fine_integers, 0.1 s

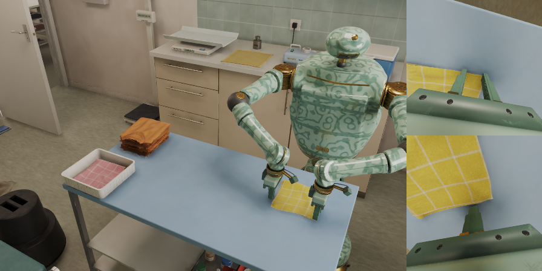R 510 -116 22, -1 -4 -100, 100 0 -1, 0. L 516 74 14, 0 -2 -100, 100 0 0, 35. Base. Camera 1611 196 1001, -74 -42 -52, -49 87 -2
51007,-11592,2197,22110,22098,-561,0,51601,7391,1435,22079,22099,-267,3474,0,0,0

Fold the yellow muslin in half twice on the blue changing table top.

52256,-11442,1608,22080,22071,-486,29,51564,7494,1198,22099,22173,-277,3475,1,-4,-3
